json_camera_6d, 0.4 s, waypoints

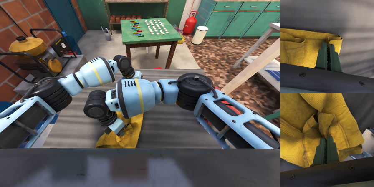R -89 184 441, 24 72 65, 74 31 -60, 3. L -7 -34 614, 41 58 71, 90 -15 -40, 3. Base. Head 0 54. Camera 504, 0 -59 -81
{"right": {"position": [-0.089, 0.184, 0.441], "rotation": [0.633, -0.623, 0.459, 0.738, 0.305, -0.602], "gripper": 0.003}, "left": {"position": [-0.007, -0.034, 0.614], "rotation": [0.128, -0.805, 0.580, 0.903, -0.148, -0.404], "gripper": 0.003}, "base": [0.000, 0.000, 0.000], "head": [0.001, 0.944]}

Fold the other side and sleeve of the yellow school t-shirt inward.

{"right": {"position": [-0.090, 0.182, 0.441], "rotation": [0.633, -0.623, 0.459, 0.738, 0.306, -0.602], "gripper": 0.002}, "left": {"position": [-0.007, -0.034, 0.614], "rotation": [0.128, -0.803, 0.582, 0.901, -0.151, -0.406], "gripper": 0.001}, "base": [0.000, 0.000, 0.000], "head": [0.001, 0.941]}
